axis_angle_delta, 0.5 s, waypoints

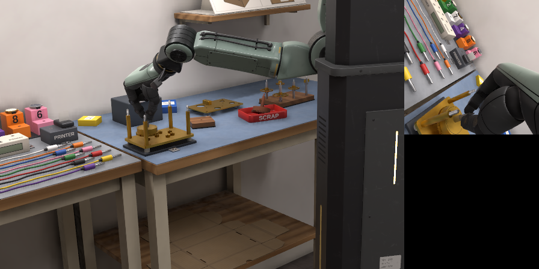R 318 456 101, 37 -9 -93, 64 75 18, 0, tips 21 44 148, 23 65 150, 8 54 76, -14 51 67. Base. Camera -1269 537 510, 95 -14 -29, -15 -99 -4

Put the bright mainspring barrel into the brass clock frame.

position: 0.0 0.1 -0.5; rotation: 0.92 -0.36 0.18 0.1; thumb: 0.3 1.5 -0.5; index: 0.1 -1.4 -0.5; middle: 0.0 -0.1 0.1; ring: 0.0 -0.1 0.1
base: 0.0 0.0 0.0
